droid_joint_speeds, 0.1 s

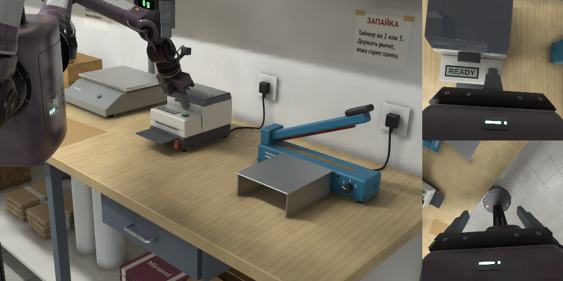R joints 166 -8 -121 77 -80 82 159, 372 53 1344, 0 0 -100, 0 -100 0, 110. L joints 23 116 -36 123 -57 -12 158, 390 525 1027, 33 33 -88, 71 -71 0, 0. Torso joints 766. Camera 454 -1092 1530, 1 93 -36, 100 0 2

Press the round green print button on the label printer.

[0.00, 0.00, 0.00, 0.00, 0.00, 0.00, 0.00, 0.00, 0.00, 0.00, 0.00, 0.00, 0.00, 0.00, 0.00, 1.00, 0.000]
